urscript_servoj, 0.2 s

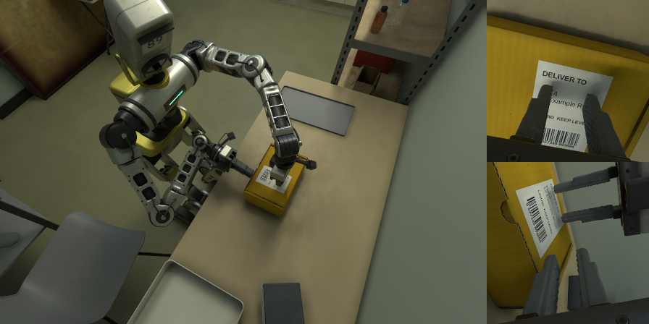R joints 35 25 -73 131 -35 -96 -21, 434 -63 116, 98 -3 -20, 20 -1 98, 19. L joints 104 -5 -115 49 117 -80 50, 543 -24 103, 1 0 -100, 2 -100 0, 33. Torso joints 335. Base. Camera 654 -424 908, -28 42 -86, 87 49 -5
servoj([0.6174, 0.4308, -1.2793, 2.2930, -0.6132, -1.6712, -0.3668]) # right
rq_move(211) # right
servoj([1.8080, -0.0888, -2.0032, 0.8519, 2.0441, -1.4001, 0.8651]) # left
rq_move(179) # left
set_torso([0.335])
set_base([0.000, 0.000, 0.0000])

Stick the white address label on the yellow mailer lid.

servoj([0.6370, 0.5125, -1.1726, 2.3435, -0.4967, -1.6867, -0.3865]) # right
rq_move(199) # right
servoj([1.8510, -0.0306, -2.0042, 1.0304, 2.0409, -1.3583, 0.9643]) # left
set_torso([0.334])
set_base([0.000, 0.000, 0.0001])
